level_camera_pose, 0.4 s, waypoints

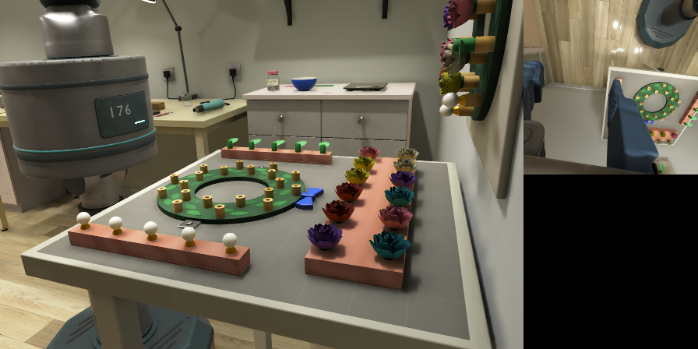R -320 -32 436, 0 100 0, 53 0 85, 90. Camera 1024, -2 31 95, 100 5 0
R420492359500600500553500585090

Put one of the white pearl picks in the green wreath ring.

R420494359
